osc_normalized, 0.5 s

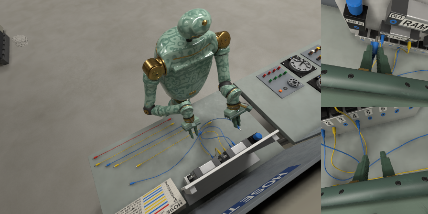R 412 -159 169, 62 0 -78, 1 -100 0, 26. L 507 56 291, 62 0 -79, -1 -100 -1, 11. Base. Camera 629 -458 1132, -47 18 -86, 47 88 -6

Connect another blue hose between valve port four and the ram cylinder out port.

[0.000, 0.000, 0.000, 0.000, 0.000, 0.000, 0.53, 0.220, -0.212, -0.052, 0.000, 0.100, 0.032, 1.00, 0.000, 0.000, 0.000]
